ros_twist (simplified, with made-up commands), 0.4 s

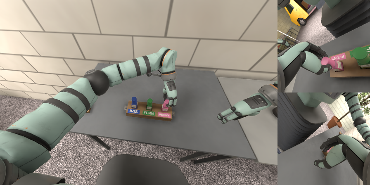R 328 -290 172, 0 1 -100, -25 97 1, 34, tips 12 16 105, 20 62 105, 5 63 105. L 417 -83 109, 0 0 -100, 88 48 0, 18, tips 13 -25 104, 20 -55 105, 4 -55 104. Base. Head 8 45. Camera 131 9 525, 61 10 -78, 14 -99 -2

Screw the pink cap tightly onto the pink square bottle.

right_twist: {linear: {x: -0.001, y: 0.000, z: 0.000}, angular: {x: 0.00, y: 0.00, z: 0.00}}
right_gripper: {position: 0.034}
right_thumb: {thumb_x: 0.000, thumb_y: 0.000, thumb_z: 0.000}
right_index: {index_x: 0.000, index_y: 0.000, index_z: 0.000}
right_middle: {middle_x: 0.000, middle_y: 0.000, middle_z: 0.000}
left_twist: {linear: {x: -0.003, y: 0.001, z: -0.008}, angular: {x: 0.00, y: -0.01, z: -0.97}}
left_gripper: {position: 0.003}
left_thumb: {thumb_x: 0.000, thumb_y: 0.000, thumb_z: 0.000}
left_index: {index_x: 0.000, index_y: 0.000, index_z: 0.000}
left_middle: {middle_x: 0.000, middle_y: 0.000, middle_z: 0.000}
cmd_vel: {linear: {x: 0.000, y: 0.000}, angular: {z: 0.000}}
head: {pan: 0.00, tilt: 0.00}
